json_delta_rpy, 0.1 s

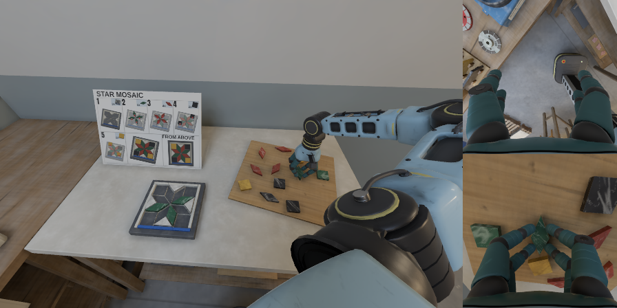R 308 -566 887, -1 0 -100, 72 69 0, 14, tips 19 -14 131, 19 17 131, -19 15 131, -19 -15 131. L 353 440 1159, 0 0 -100, 0 -100 0, 112, tips 19 66 131, 19 -66 131, -19 -66 131, -19 66 131. Base. Head -40 44. Camera 115 -53 1442, 55 -46 -70, -64 -77 0

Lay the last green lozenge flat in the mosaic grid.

{"right": {"grip": 0.06, "thumb": {"thumb_x": 0.0, "thumb_y": 2.0, "thumb_z": -0.7}, "index": {"index_x": 0.0, "index_y": -2.0, "index_z": -0.8}, "middle": {"middle_x": 0.0, "middle_y": -6.9, "middle_z": -1.6}, "ring": {"ring_x": 0.0, "ring_y": 5.1, "ring_z": -1.5}}}
